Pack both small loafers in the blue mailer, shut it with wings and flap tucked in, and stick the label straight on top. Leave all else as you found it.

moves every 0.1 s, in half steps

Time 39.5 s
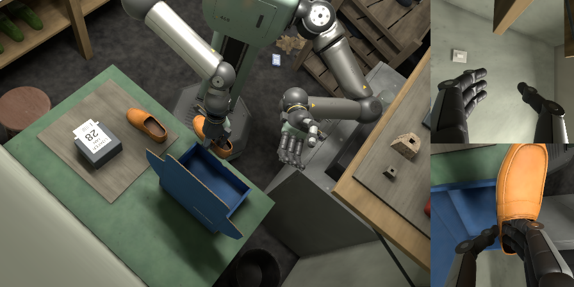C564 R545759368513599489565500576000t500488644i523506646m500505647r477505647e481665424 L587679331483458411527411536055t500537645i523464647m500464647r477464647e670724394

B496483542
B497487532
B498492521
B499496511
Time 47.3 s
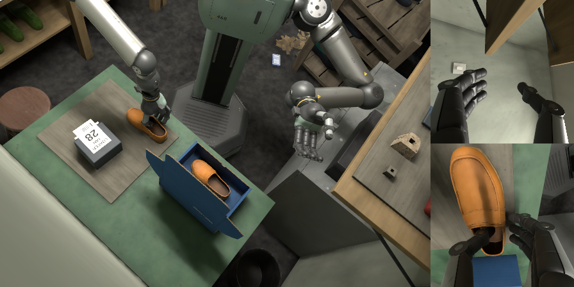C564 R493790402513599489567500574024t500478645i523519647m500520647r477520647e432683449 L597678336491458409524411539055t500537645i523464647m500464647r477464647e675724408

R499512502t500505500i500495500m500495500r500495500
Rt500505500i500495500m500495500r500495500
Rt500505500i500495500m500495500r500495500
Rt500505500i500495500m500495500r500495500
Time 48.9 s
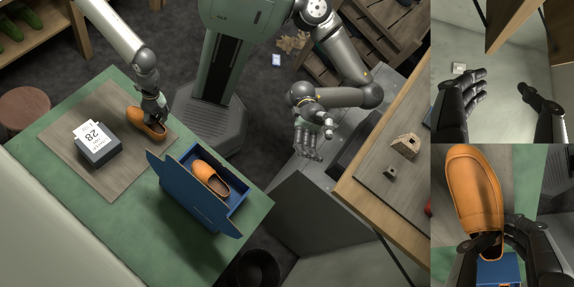C564 R493786401513598489567500574001t500490644i523510646m500508646r477506646e431683451 L597678336491458409524411539055t500537645i523464647m500464647r477464647e675724408

R510420488
R525420464e525454480
R541432443e544456454
R551442428500502500500e557462441
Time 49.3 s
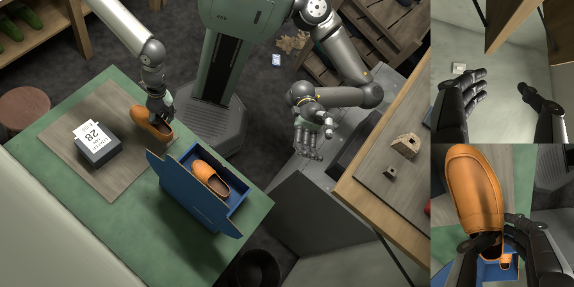C564 R499770392513598489567500574000t500490644i523510646m500508646r477506646e436674447 L597678336491458409524411539055t500537645i523464647m500464647r477464647e675724408

R555448421
R556452420500502500500
R556456420
R555466421497504501500
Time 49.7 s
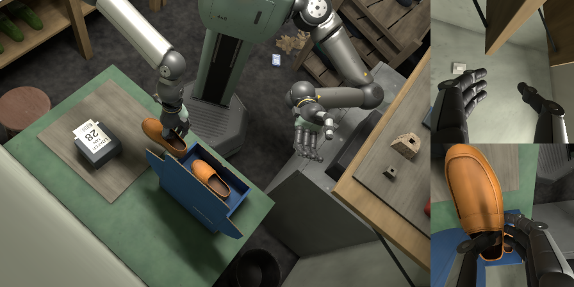C564 R512761373513599489569499573000t500490644i523510646m500508646r477506646e450668434 L597678336492458409524411539055t500537645i523464647m500464647r477464647e675724408

R556476420497504501500
R557486418
R557494415500502500500e592504445
R559506412500504500500e604512446
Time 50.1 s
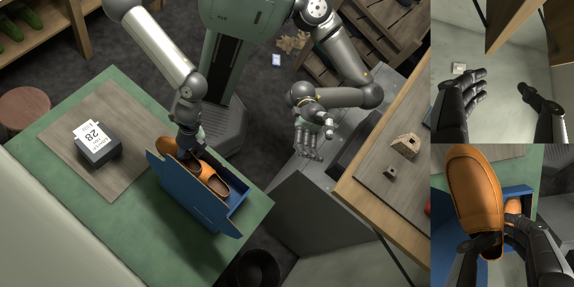C564 R525759354513599489570499571000t500490644i523510646m500508646r477506646e469668422 L597678336492458409524411539055t500537645i523464647m500464647r477464647e675724408

R560514415
R557518415497502501500
R553518418497502501500
R540514438497502501500
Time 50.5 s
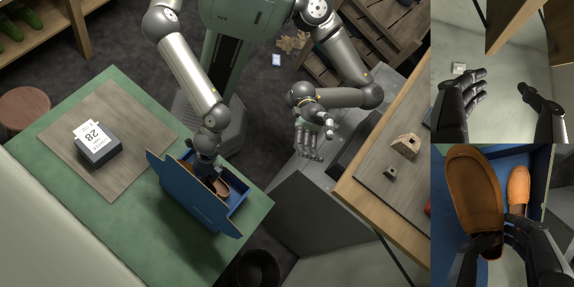C564 R537763338512599489571499570000t500490644i523510646m500508646r477506646e494675413 L597678336492458409524411539055t500537645i523464647m500464647r477464647e675724408

R525508461497502501500
R509502482
hold
hold
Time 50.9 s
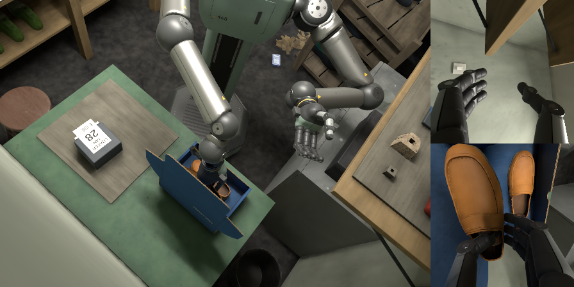C564 R540764332512599488572500570000t500490644i523510646m500508646r477506646e503679411 L597678336491458409524411539055t500537645i523464647m500464647r477464647e675724408

hold
Rt500521489i500488495m500486494
hold
hold
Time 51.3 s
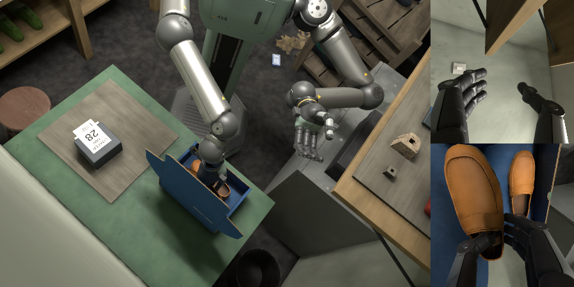C564 R541764332512599488572500569000t500490644i523510646m500508646r477506646e503678411 L597678336491458409524411539055t500537645i523464647m500464647r477464647e675724408

R496496507
hold
hold
hold
hold
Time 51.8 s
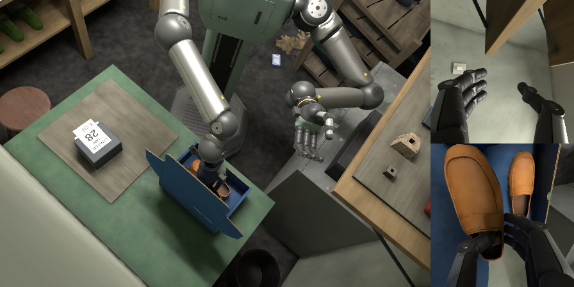C564 R540764332512599488572500569000t500490644i523510646m500508646r477506646e502678411 L597678336491458409524411539055t500537645i523464647m500464647r477464647e675724408

R498510506
R499522509
R499538509
R499550509
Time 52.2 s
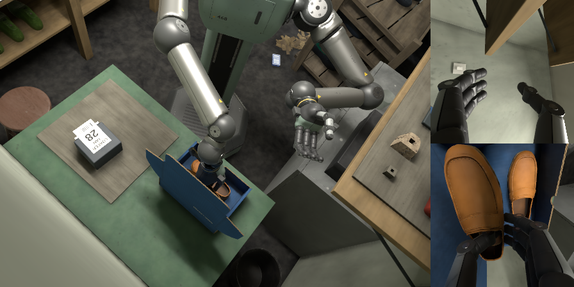C564 R540771333512599488572500569000t500490644i523510646m500508646r477506646e501681411 L597678336491458409524411539055t500537645i523464647m500464647r477464647e675724408

R497560508
R498564506
R498564503
R498558503
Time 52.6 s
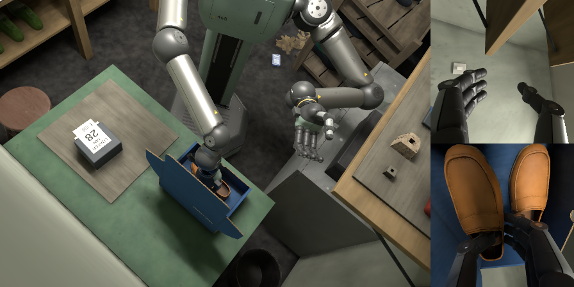C564 R540785334512599488572500569000t500490644i523510646m500508646r477506646e501689409 L597678336491458409524411539055t500537645i523464647m500464647r477464647e675724408

R498544503
R499528502
R500518504
R501516506
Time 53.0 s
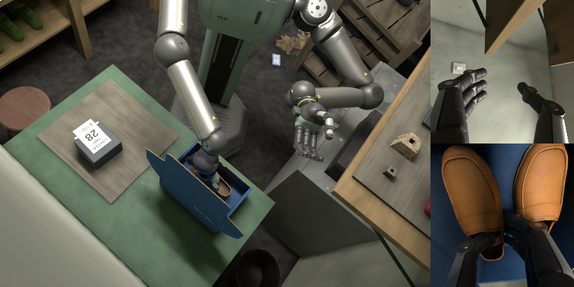C564 R540791334512599488572500570000t500490644i523509645m500508646r477507646e502694409 L597678336491458410524411539055t500537645i523464647m500464647r477464647e675724408

R501510506
R500500504
hold
hold
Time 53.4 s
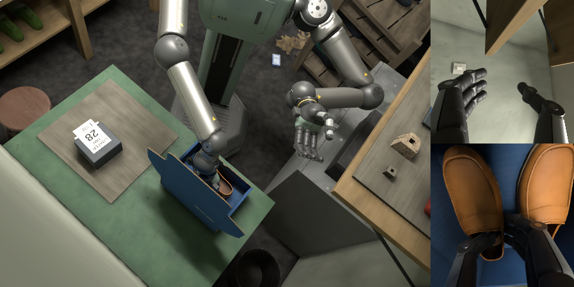C564 R540792334512599488572500570000t500490644i523509646m500508646r477507646e502695409 L597678336491458409524411539055t500537645i523464647m500464647r477464647e675724408

hold
hold
R498500503t500511495i500494498m500493497r500494498 L494508498504504500500
R498502503t500499500i500499500m500499500r500499500 L491518492510508499500
Ri500501500m500501500r500501500 L486534484517516499500
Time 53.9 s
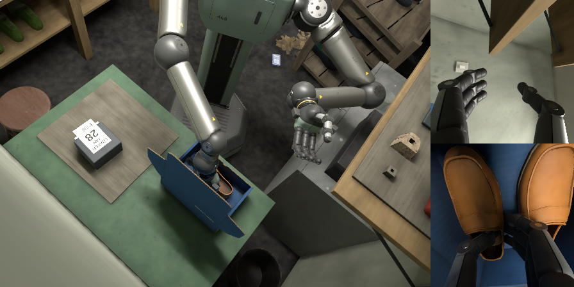C564 R540793334512599488572500569002t500489644i523510646m500509647r477507646e502695409 L596681335489462408525410535055t500537645i523464647m500464647r477464647e677723410

L481546478524520499500
R500490504t500501499i500501499m500501499r500501499 L483552475529522500500
R500482504t500500499i500502500m500501500r500502500 L481554474529524500500
R498472503t500496499i500506500m500506500r500506500 L481556474529524500500
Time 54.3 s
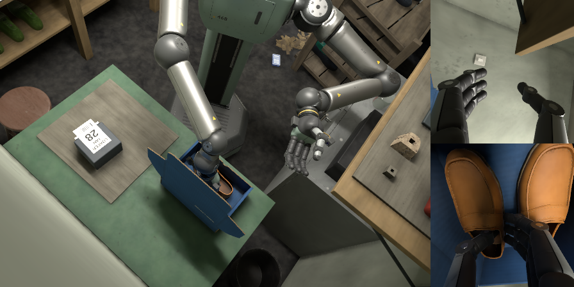C564 R540791334512599487572500570006t500487645i523511646m500510646r477509646e502694409 L592692328474479406529405513055t500537645i523464647m500464647r477464647e687714418

R498460503t500491499i500509500m500511500r500511500 L481558471530524498500
R497436505t500488500i500512500m500512500r500513500 L481558471530526498500
R496414509t500488501i500512501m500512500r500513500 L481556471532526499500
R487406525495500504500i500508501e467428514 L479554470532524499500
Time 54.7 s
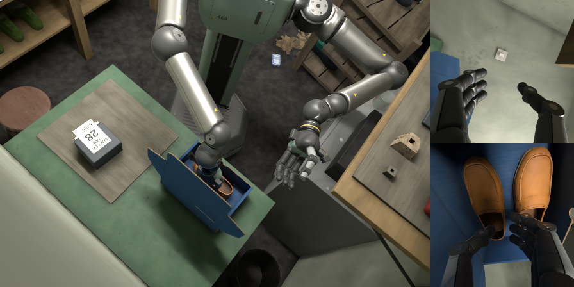C564 R540778334512598487572500569027t500477644i523522646m500522646r477521646e499686410 L588705321457500410528405486055t500537645i523464647m500464647r477464647e690709421

R476414544490500508500m500504500 L479554470530524498500
R466424561488500511500i500501500 L478554472529524500500e485494479
R460428569487500513500 L478554472529524500500
R457432567487500513500 L479554470529524500500
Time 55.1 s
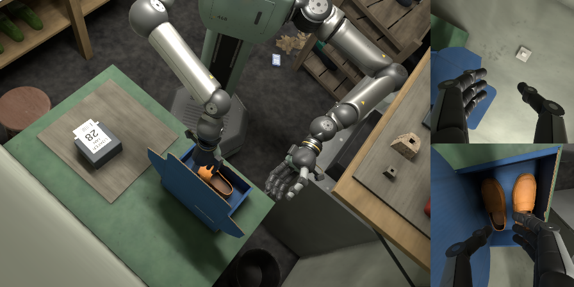C564 R533761345504597478571513569035t500473645i523526646m500526646r477526646e484669416 L583718314441519421523411461055t500537645i523464647m500464647r477464647e687708417

R451434561489500514500 L482556469529524500500
R443436551488500516500 L480556468530524498500
R435438539486500515500e457450544 L477556469530524498500
R426440526487500513500 L477554469529522500500
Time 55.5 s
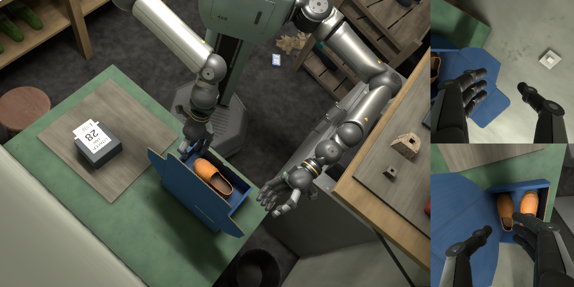C564 R523748355495595469569526567035t500473645i523526646m500526646r477526646e472658426 L579730308430533437515420442055t500537645i523464647m500464647r477464647e680710409

R418438516487500513500 L477556469529524500500
R415442510489500514500 L477554469527524498500
R413444506489502514500 L477554469529522500500
R422460500489502510500 L479554470527522498500
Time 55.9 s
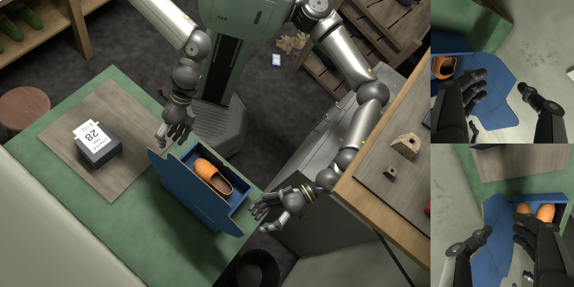C564 R502734357485590458566541563035t500473645i523526646m500526646r477526646e462651436 L574744300420546462501437422055t500537645i523464647m500464647r477464647e665710397

R434476496492500509500e475492527 L480552473526522500500
R454500490496500507500 L482540476522516500500
R478520486498500503500 L489524484513510499500
R494522491 L498508492506504499500
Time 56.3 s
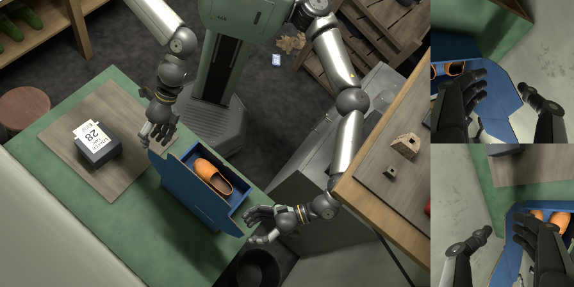C564 R492734354481587455564546561035t500473645i523526646m500526646r477526646e458651439 L570753294416550481490450414055t500537645i523464647m500464647r477464647e644706387

R500506500
hold
hold
hold
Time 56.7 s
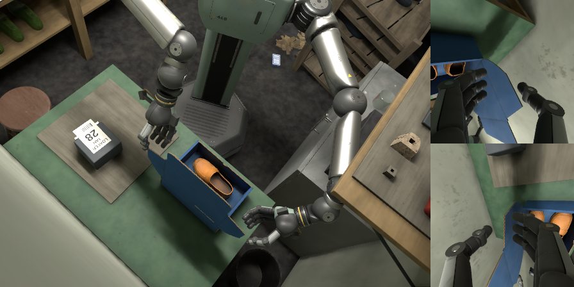C564 R492734354481587455564546561035t500473645i523526646m500526646r477526646e458652439 L570753294416551481490451414055t500537645i523464647m500464647r477464647e642705386

hold
L498502503
R500500500 L500502504
hold
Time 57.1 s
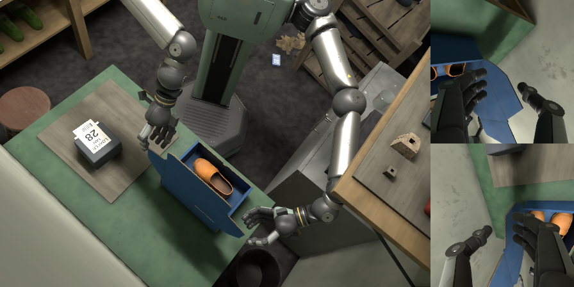C564 R492735354481587455564546561035t500473645i523526646m500526646r477526646e458652439 L570754294416551481490451414055t500537645i523464647m500464647r477464647e642706386

hold
hold
R502506497t500503500i500497500m500497500r500498500 L492500502t500497500i500503500m500503500r500503500
R504514491t500505500i500495500m500495500r500496500 L484504499t500495500i500505500m500505500r500505500
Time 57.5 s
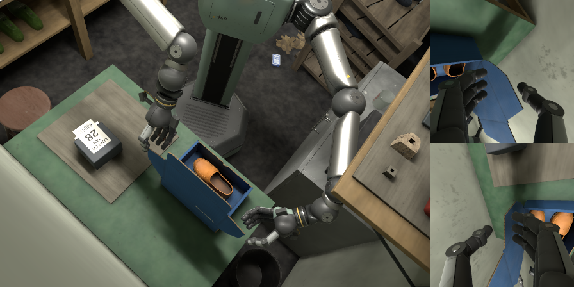C564 R493736353481587455564546561033t500474645i523525646m500525646r477525646e458652438 L569755294416551481490451414053t500536645i523465647m500465647r477465647e641706386

R506524487 L477508499t500495500i500505500m500505500r500505500
R506528490t500505500i500495500m500495500r500496500 L472510499t500495500i500505500m500505500r500505500
R506530494t500505500i500495500m500495500r500496500 L474508500t500495500i500505500m500505500r500505500
R504530498t500505500i500495500m500495500r500496500 L475504505t500495500i500505500m500505500r500505500
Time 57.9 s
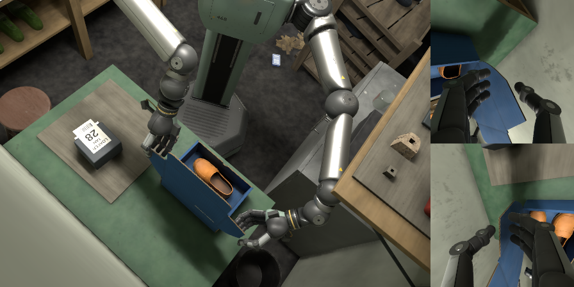C564 R494742350481587455564546561022t500479645i523519646m500519646r477520646e460655434 L564757292416551481490451414041t500531645i523471647m500471647r477471647e636707385

R503526499t500505500i500495500m500495500r500496500 L483500508t500495500i500505500m500505500r500505500
R503522502t500505500i500495500m500495500r500496500 L488498511t500494500i500505500m500505500r500505500
R502512501t500505500i500495500m500495500r500496500 L494496510t500495500i500505500m500505500r500505500
Rt500505500i500495500m500495500r500496500 Lt500495500i500505500m500505500r500505500
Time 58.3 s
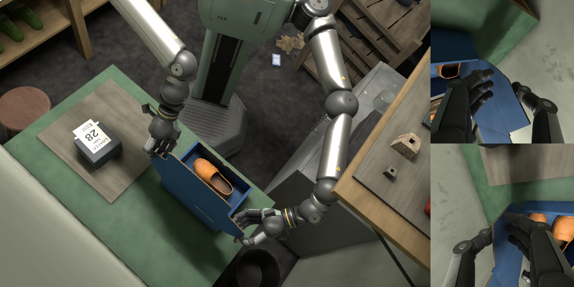C564 R495746350481587455564546561011t500485645i523513647m500513647r477516646e460658432 L562757293416551481490451414030t500525645i523477647m500477647r477477647e636707385

Rt500505500i500495500m500495500r500496500 Lt500499500i500505500m500505500r500505500
R500498504t500505500i500495500m500495500r500496500 Li500505500m500505500r500505500
Rt500505500i500495500m500495500r500496500 Lt500501500i500505500m500505500r500505500
Rt500499500i500499500m500500499r500496501 Li500505500m500505500r500505500
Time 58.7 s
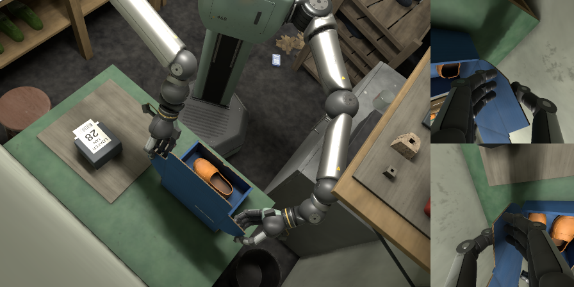C564 R495746350481587455564546561004t500488645i523509647m500510647r477511646e460658433 L562757293416551481490451414024t500525645i523483647m500483647r477483647e637707385

Ri500500499m500500499r500496500 Li500505500m500505500r500505500
Rr500495500 Li500505500m500505500r500505500
Rt500504498i500497499m500498499r500499499 Li500505500m500505500r500505500
Rt500509497i500495499m500496499r500498499 Li500505500m500505500r500505500
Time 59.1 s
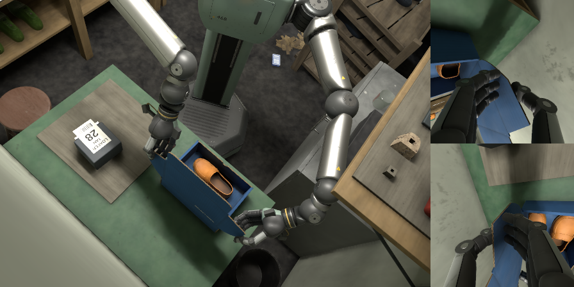C564 R495747350481587455564546562005t500487645i523509646m500510646r477509647e460658433 L562757293416551481490451414019t500525645i523488647m500488647r477488647e637707385

Rt500513495i500493498m500494498r500497498 Li500505500m500505500r500505500
Rr500495498 Li500505500m500505500r500505500
Rt500510496m500494498 Li500505500m500505500r500505500
Lt500496499i500501499m500501499r500502499
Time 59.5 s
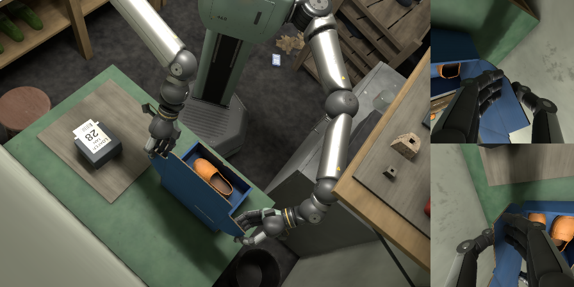C564 R495746350481587455564546562002t500489644i523508647m500509646r477510646e460658433 L562757293416551481490451414015t500525645i523493647m500493647r477492647e637707385

Lt500493498i500501498m500501498r500502498
Lt500492498
Lt500492498i500503499m500503499r500504498
L500496504t500493498i500505499m500504499r500505498
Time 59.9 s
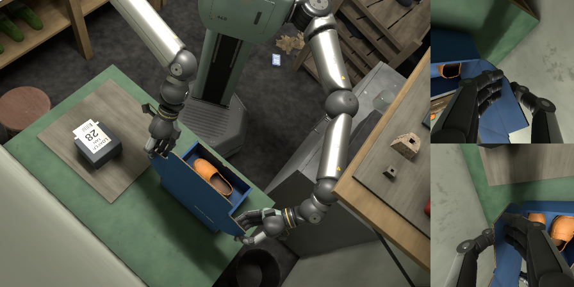C564 R495746350481587455564546562001t500489644i523508647m500509646r477510646e460658433 L562757293416551481490451414010t500521644i523493646m500493646r477492646e636707385

R500496504 Lt500493498i500506498m500505498r500506498
Lt500493498i500506498m500506498
Lt500492498i500506497r500505498
Lr500505498
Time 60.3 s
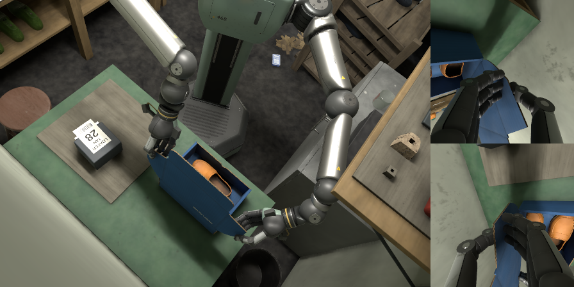C564 R495746350481587455564546562001t500490644i523508646m500509646r477510646e460658433 L562757293416551481489451413007t500519644i523495646m500494646r477494646e636707385

R499498502 Li500506498
L500498504m500505498r500505498
hold
hold
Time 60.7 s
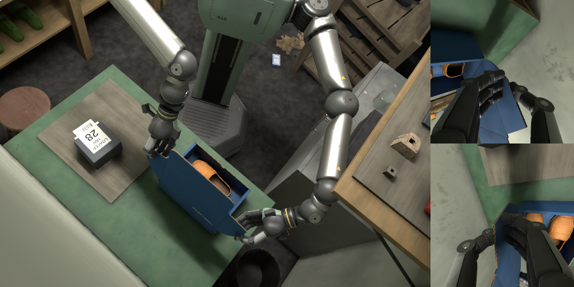C564 R495746350481587455564546562001t500490644i523508646m500509646r477510646e460658433 L562757293416551481489451413006t500519644i523495646m500495646r477495646e636707385

R502496504498506499500 L498500506500496500500
R502496504498512499500 L499498509500490500500
R505498503500520500500 L500498512500478500500
R508498505500530500500e545496474 L500498514497470501500
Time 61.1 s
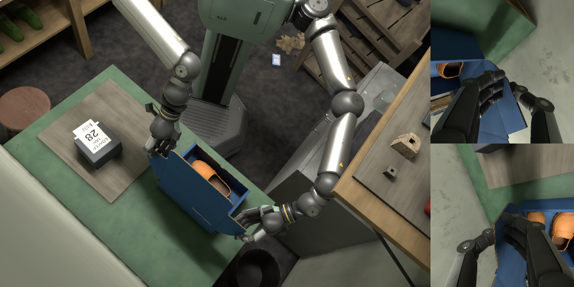C564 R495747350476587457571546554001t500490644i523507646m500508646r477510646e463658431 L562757294419552472499452413006t500519644i523496646m500495646r477495645e644710387

R511496505500536500500 L504496517497464501500
R514496504499536502500e559496471 L503496518497462501500
R514498504500538500500e568488475 L500496519497462501500e543522525
R513498506500538500500e577480480 L499496521497462501500
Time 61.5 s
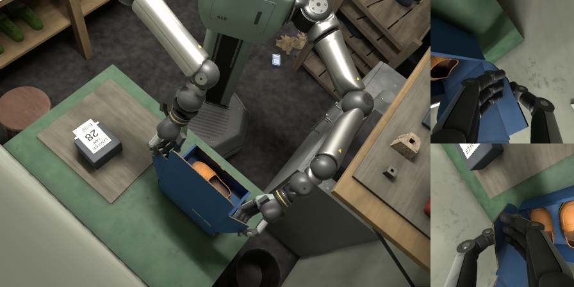C564 R498746351465587466583546532001t500489645i523505646m500508646r477510647e475656426 L563757298429551451523451416006t500519644i523496646m500496646r477495645e658717394

R515498507499536497500e574480485 L499494521500464500500t500491497i500505498m500504499r500504499
R516498505500536496500e566490486 L499496521503468499500
R514498504501536491500e543504485 L499494521508474498500
R511498502501534487500e521514485 L499496521513480499500
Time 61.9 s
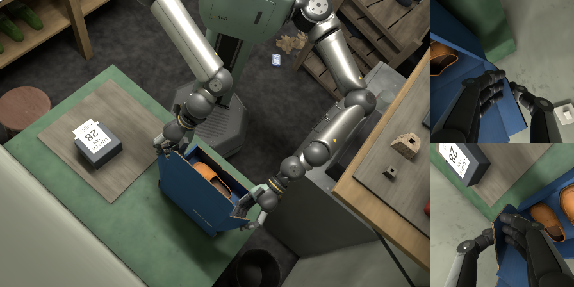C564 R501746352462589476591541509001t500489645i523505645m500508646r477510646e487653424 L563757301441554440541456420004t500518644i523497646m500496646r477496646e661719397

R509498501502530482500e505516489 L498494518517486499500
R508498503502530478500e499512494 L497494519522488500500i500506497m500505498r500504499
R509496504501530477500e498504499 L497494519525490502500i500505498r500504499
R511496502498530477500t500509496i500499499r500493497e493504500 L497496519524492503500i500503499r500505499
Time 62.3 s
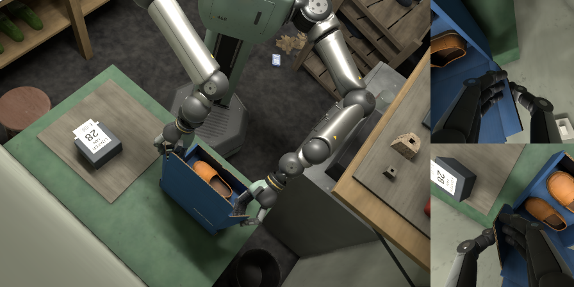C564 R503746352472595485596527488000t500489645i523504645m500507646r477510647e486654423 L563757305445563445548470418002t500517644i523500644m500498645r477497646e659717395

R512496500495530478500 L495494518523492505500t500492498
R512498500495530478500 L494496520522490507500t500492497i500501500
R512498500494530477500 L494498520522490510500t500493498m500503499
R512498500490528479500 L494498520520492513500t500496499i500499501m500502500r500503499
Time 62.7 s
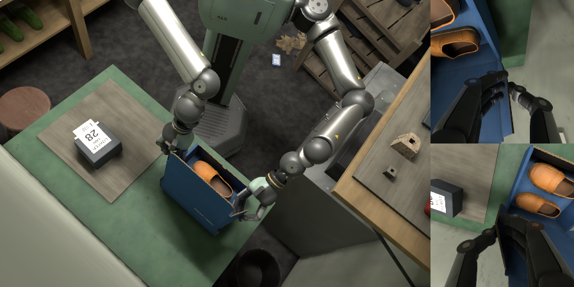C564 R506746351485598486594510466000t500490644i523504645m500507646r477510646e481656424 L562757308445568453555488418000t500516644i523501644m500498646r477497646e657716394

R513498501486528481500 L494500520517492514500
R515498503484528480500 L496502521516492515500t500496499i500500501m500503499r500504499
R516502505482526484500 L498504522513492520500
R518506509479526489500 L498506522509494523500i500501500m500503499
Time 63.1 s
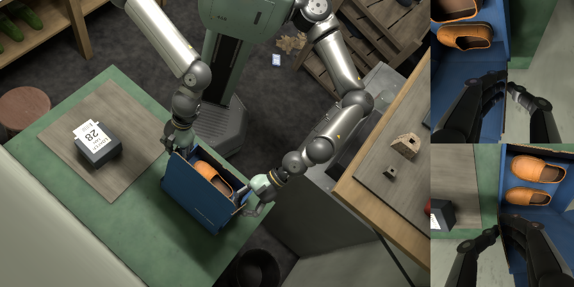C564 R510747352493597476585493447000t500490644i523504645m500507646r477509646e471658426 L561757312438565457561504421000t500516644i523500645m500498646r477498646e659719395

R521506511474524493500 L499512523505494525500t500494498i500501499r500503498
R525508513471522493500 L501516524502496527500t500493498i500502499m500504499r500504498
R525512516469520497500e491504503 L504518524498496529500m500505498r500505498
R522514517470518502500t500508497i500500501m500495497e508500495 L504520524494496527500t500493498
